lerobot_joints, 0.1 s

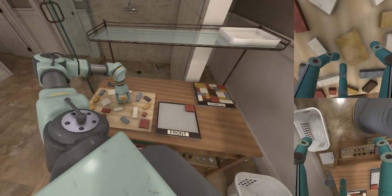R joints 91 59 -77 131 -124 125 119, 367 -264 235, 0 0 -100, 0 100 0, 142, tips 0 -82 147, 71 41 147, -71 41 147. L joints 63 91 -86 102 -118 80 47, 320 560 53, -1 0 -100, 54 84 0, 56, tips 0 73 146, 15 -8 146, -15 -9 147. Torso joints 326. Base. Head 47 46. Camera 79 60 622, 47 51 -72, 73 -68 0
{"right_j1.pos": 90.5, "right_j2.pos": 59.2, "right_j3.pos": -76.8, "right_j4.pos": 130.6, "right_j5.pos": -124.5, "right_j6.pos": 124.6, "right_j7.pos": 118.7, "right_grip.pos": 100, "right_thumb_x.pos": 0.0, "right_thumb_y.pos": -81.8, "right_thumb_z.pos": 146.7, "right_index_x.pos": 70.7, "right_index_y.pos": 40.8, "right_index_z.pos": 146.7, "right_middle_x.pos": -70.7, "right_middle_y.pos": 40.8, "right_middle_z.pos": 146.7, "left_j1.pos": 63.3, "left_j2.pos": 90.9, "left_j3.pos": -86.5, "left_j4.pos": 101.9, "left_j5.pos": -117.5, "left_j6.pos": 79.7, "left_j7.pos": 47.0, "left_grip.pos": 40, "left_thumb_x.pos": 0.0, "left_thumb_y.pos": 73.4, "left_thumb_z.pos": 146.4, "left_index_x.pos": 15.4, "left_index_y.pos": -8.1, "left_index_z.pos": 146.4, "left_middle_x.pos": -15.2, "left_middle_y.pos": -8.5, "left_middle_z.pos": 146.5, "t1.pos": 325.6, "forward.pos": 0.0, "left.pos": 0.0, "turn_left.pos": 0.0, "pan.pos": 47.2, "tilt.pos": 45.7}

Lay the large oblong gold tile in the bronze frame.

{"right_j1.pos": 90.5, "right_j2.pos": 59.2, "right_j3.pos": -76.8, "right_j4.pos": 130.6, "right_j5.pos": -124.5, "right_j6.pos": 124.6, "right_j7.pos": 118.7, "right_grip.pos": 100, "right_thumb_x.pos": 0.0, "right_thumb_y.pos": -81.8, "right_thumb_z.pos": 146.7, "right_index_x.pos": 70.7, "right_index_y.pos": 40.8, "right_index_z.pos": 146.7, "right_middle_x.pos": -70.7, "right_middle_y.pos": 40.8, "right_middle_z.pos": 146.8, "left_j1.pos": 62.9, "left_j2.pos": 90.4, "left_j3.pos": -86.8, "left_j4.pos": 101.6, "left_j5.pos": -117.5, "left_j6.pos": 79.0, "left_j7.pos": 47.4, "left_grip.pos": 39, "left_thumb_x.pos": 0.0, "left_thumb_y.pos": 73.3, "left_thumb_z.pos": 146.4, "left_index_x.pos": 15.1, "left_index_y.pos": -8.4, "left_index_z.pos": 147.0, "left_middle_x.pos": -15.2, "left_middle_y.pos": -8.4, "left_middle_z.pos": 146.4, "t1.pos": 325.6, "forward.pos": 0.0, "left.pos": 0.0, "turn_left.pos": 0.0, "pan.pos": 47.2, "tilt.pos": 45.7}
